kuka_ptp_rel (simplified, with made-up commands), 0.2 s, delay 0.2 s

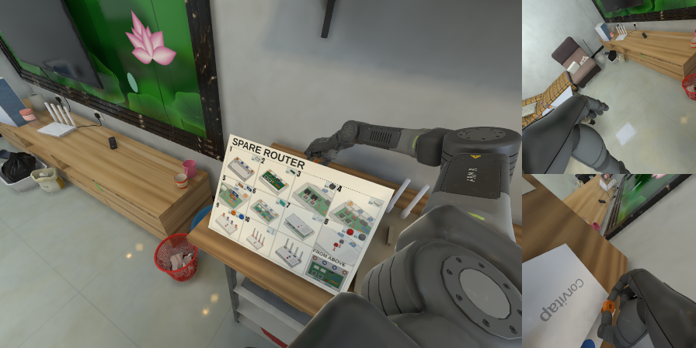R joints 101 86 -122 71 115 -31 -41, 434 -649 53, 3 -17 -99, 99 16 0, 8, tips 18 30 107, 18 63 108, 6 45 63, -10 42 57, -22 41 51. L joints 62 110 -21 126 101 -84 36, 295 417 376, 0 0 -100, -98 -17 0, 96, tips 15 12 123, 21 -106 124, 4 -106 125, -13 -107 122, -28 -104 102. Torso joints 270. Base. Head -39 40. Camera 84 -55 585, 55 -48 -68, -63 -77 4

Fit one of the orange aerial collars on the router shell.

R: PTP_REL {A1 -0.30, A2 -0.35, A3 0.06, A4 -0.58, A5 0.72, A6 -0.04, A7 -0.57}
R: GRIP(5.6)
R: SET_index({index_x 0.0, index_y 1.6, index_z 0.6})
R: SET_ring({ring_x 0.1, ring_y -0.4, ring_z 1.2})
R: SET_little({little_x 0.3, little_y -0.4, little_z 1.0})
L: PTP_REL {A1 -0.09, A2 -0.06, A3 0.08, A4 -0.01, A5 -0.04, A6 -0.03, A7 0.04}
